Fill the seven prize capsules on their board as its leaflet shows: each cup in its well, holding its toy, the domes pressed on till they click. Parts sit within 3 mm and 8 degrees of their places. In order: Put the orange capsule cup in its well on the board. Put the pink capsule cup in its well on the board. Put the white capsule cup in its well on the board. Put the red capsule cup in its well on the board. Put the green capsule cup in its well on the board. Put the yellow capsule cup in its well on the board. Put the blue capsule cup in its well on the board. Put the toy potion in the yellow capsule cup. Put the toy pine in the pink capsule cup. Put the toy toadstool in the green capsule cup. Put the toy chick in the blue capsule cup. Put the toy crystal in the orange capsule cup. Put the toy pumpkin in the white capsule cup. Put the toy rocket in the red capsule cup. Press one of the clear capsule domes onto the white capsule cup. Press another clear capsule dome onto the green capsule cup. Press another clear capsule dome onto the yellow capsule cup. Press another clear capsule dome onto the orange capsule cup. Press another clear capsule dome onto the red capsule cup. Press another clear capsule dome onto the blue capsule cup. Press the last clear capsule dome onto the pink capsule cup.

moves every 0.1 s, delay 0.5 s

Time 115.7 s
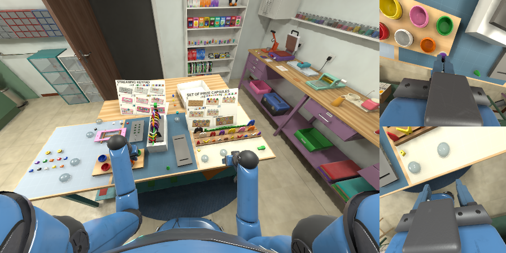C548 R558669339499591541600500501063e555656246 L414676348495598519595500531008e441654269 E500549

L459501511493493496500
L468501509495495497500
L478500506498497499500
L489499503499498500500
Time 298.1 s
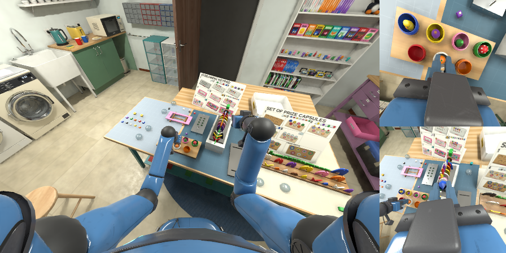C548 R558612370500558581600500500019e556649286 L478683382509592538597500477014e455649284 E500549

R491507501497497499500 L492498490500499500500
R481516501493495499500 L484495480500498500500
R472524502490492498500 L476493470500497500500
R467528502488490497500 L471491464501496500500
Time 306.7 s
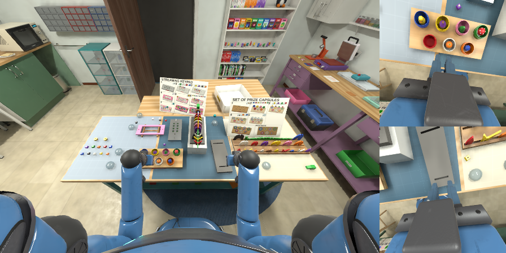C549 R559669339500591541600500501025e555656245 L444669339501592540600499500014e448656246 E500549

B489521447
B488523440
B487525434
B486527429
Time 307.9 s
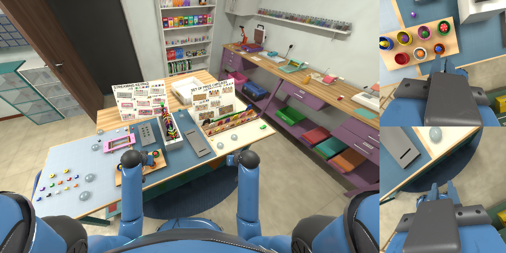C548 R559669339500591541600500501025e555656246 L444669339500591540600499500014e447656247 E500549

B487526433
B488524439
B489521445
B490517453
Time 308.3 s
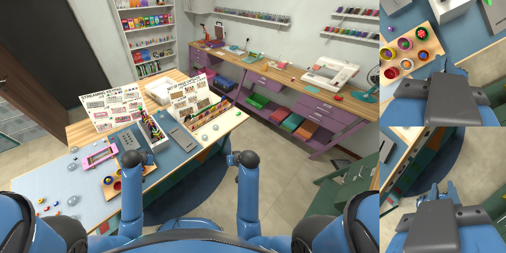C548 R559669339500591541600500501025e555656246 L444669339500591540600499500014e447656247 E500549

B492515461
B494512469
B496508478
B497504488
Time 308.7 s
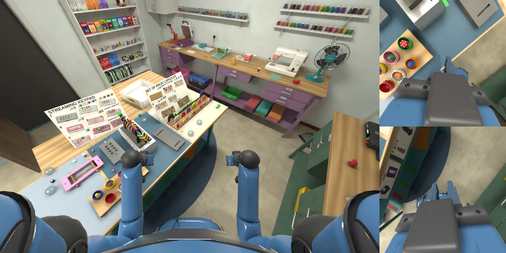C548 R559669339500591541600500501025e555656247 L444669339500591541600499500014e447656247 E500549

hold
hold
hold
hold
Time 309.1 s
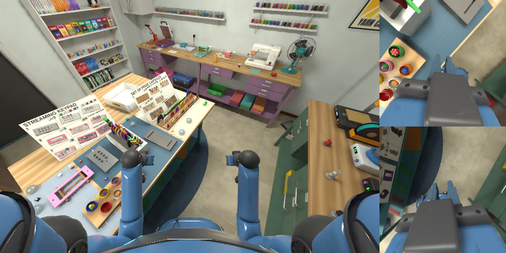C548 R559669339500591541600500501025e554656246 L444669339500591541600499500014e447656247 E500549

hold
L488505501500496500500
L475510503500492500505
L462512504500488500500
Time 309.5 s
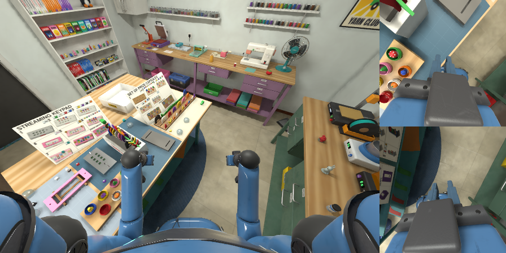C548 R559669339500591541600500501025e555656246 L444669339500591541600499500014e447656246 E500549

L452510504500485500509
L447507502500484500500
L445505501500484501504
L445503500500484501500
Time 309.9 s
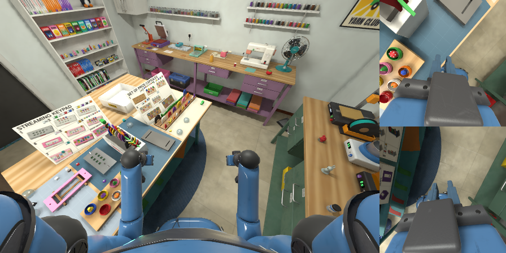C548 R559669339500591541600500501025e555656246 L442670339499591540600499503014e447656246 E500549

L445501499500485500504
L445500499499485500500
L445500500499486501504
L445500500500487501500
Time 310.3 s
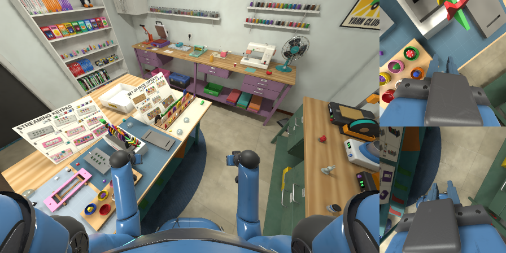C548 R559669339500591541600500501025e555656246 L422674340492592539597499523023e447656249 E500549

L445500499500487501503
L445500499500488501500
L445500499500489501504
L445500499499490500500
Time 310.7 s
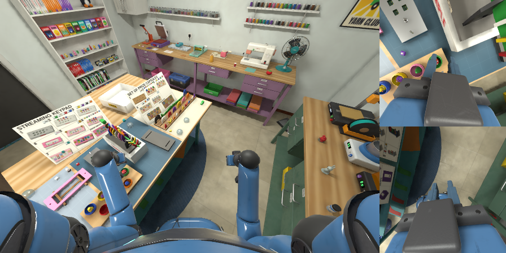C548 R559669339500591541600500501025e555656246 L398675340483592536589499545031e443656256 E500549

L445500500499490500504
L445500500500491501500
L446500500500492501500
L446500499500492501500
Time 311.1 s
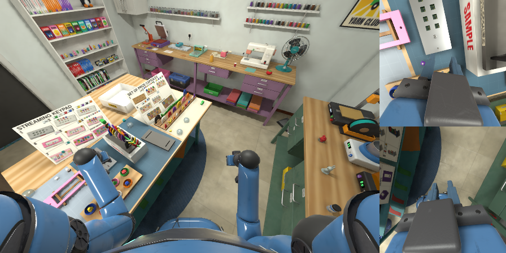C548 R559669339500591541600500501025e555656246 L374676340477592532579499561038e435654265 E500549

L446500499500492501500
L446501500500493500500
L446502500500493500500
L448506500500494501500
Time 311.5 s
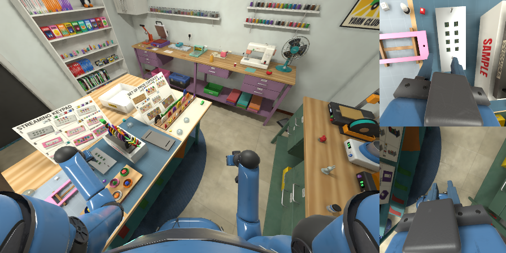C548 R559669339500591541600500501025e555656246 L350676339473592528570499572046e422649272 E500549

L453511500500495501500
L468515500
L483515501500498501500
L494509501
